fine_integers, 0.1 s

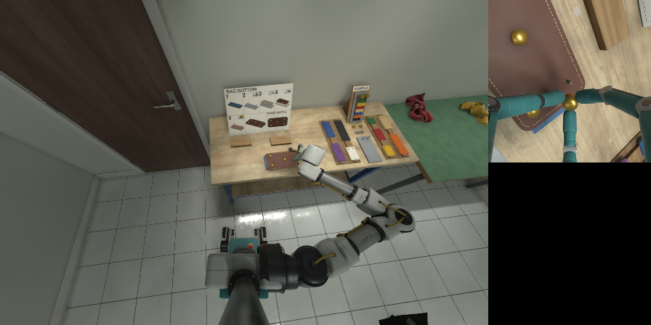R 602 -336 918, 49 -12 -86, 55 -72 42, 14, tips 0 -12 199, 11 7 199, -12 7 199. Base. Camera 123 -9 1781, 44 1 -90, 1 -100 -1
60181,-33582,91822,25945,9827,6247,1377,0,-1246,19933,1148,699,19905,-1195,720,19915,0,0,0

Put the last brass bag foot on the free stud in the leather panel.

61696,-33574,90620,26890,10193,4862,36,0,-773,19795,549,359,19681,-598,400,19712,0,-10,0
